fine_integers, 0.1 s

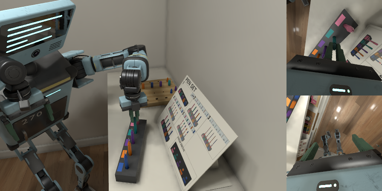R 347 -115 1065, 0 0 -100, 0 -100 0, 110. L 489 230 932, 0 0 -100, 54 84 0, 12. Base. Camera 952 -259 1489, -54 65 -54, 79 62 -4
34699,-11492,106486,31414,-4,1,11000,48854,22997,93162,-8791,-30124,54,1195,0,0,0

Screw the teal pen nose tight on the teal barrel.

34708,-11471,106527,31414,-6,4,11000,48849,23095,93163,-15577,-27233,40,11,-4,-1,0
